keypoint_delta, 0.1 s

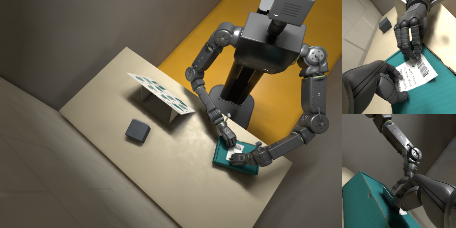R 299 1157 233, 34 70 -63, 33 -71 -61, 0, tips 11 32 104, 17 40 105, 4 42 106, -10 41 101, -23 40 92. L 315 1168 152, 17 99 -3, 98 -17 -12, 30, tips 12 -17 104, 18 -60 105, 3 -60 105, -10 -62 103, -23 -63 92. Base. Camera 1264, -5 94 35, 100 6 0

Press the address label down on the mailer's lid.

R500500500t502515495i500490496m500496498r500500500 L500508500506498499498500500t500501500i499499500m500499500l500500500 B500500500
